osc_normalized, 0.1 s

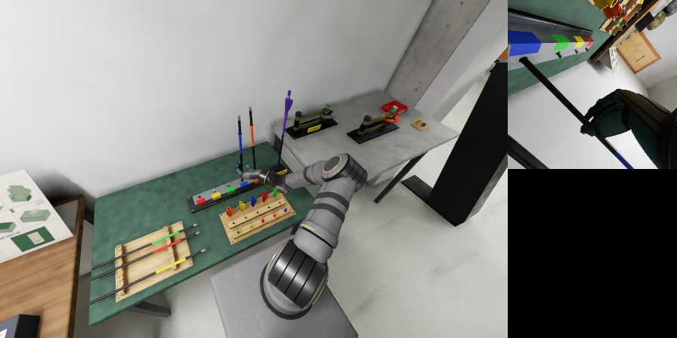R 562 -77 174, 100 1 2, -1 100 -2, 5, tips 12 30 106, 18 48 104, 3 48 103. Base. Camera 9 125 824, 59 -28 -76, -43 -90 0

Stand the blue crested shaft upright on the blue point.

[-0.055, 0.001, 0.006, 0.006, 0.011, -0.014, 1.00, 0.003, -0.026, 0.006, 0.000, 0.019, 0.006, 0.000, 0.019, 0.006, 0.000, 0.000, 0.000]
